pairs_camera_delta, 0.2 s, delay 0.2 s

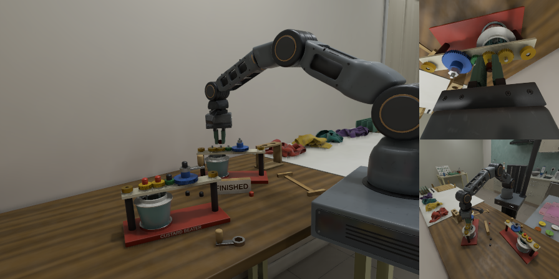R 40 3 1032, 6 98 19, -99 4 15, 14. Base. Camera 365, -6 -98 -19

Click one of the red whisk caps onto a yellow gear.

position x=+1 y=+6 z=+1 rotation rx=+0.0 ry=+0.1 rz=+0.0 grip=-7 | base forward=+0 left=+0 turn_left=+0.0
